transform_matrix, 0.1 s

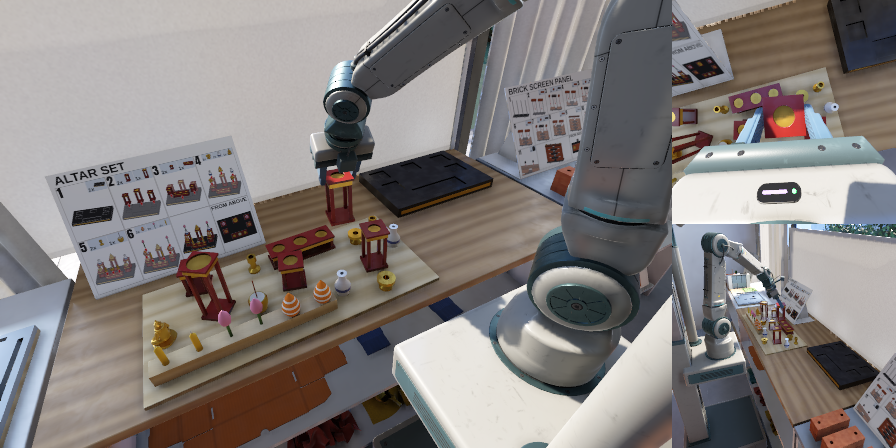R 475 172 248, 47 -7 -88, -15 -99 0, 55. Base. Camera -99 413 587, 74 -30 -60, -41 -91 -6
matrix: 0.867 -0.153 0.474 0.475 -0.136 -0.988 -0.071 0.172 0.479 -0.002 -0.878 0.248; gripper: 0.055
base: 0.000 0.000 0.000

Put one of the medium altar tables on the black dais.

matrix: 0.869 -0.136 0.475 0.498 -0.121 -0.991 -0.063 0.130 0.479 -0.002 -0.878 0.277; gripper: 0.050
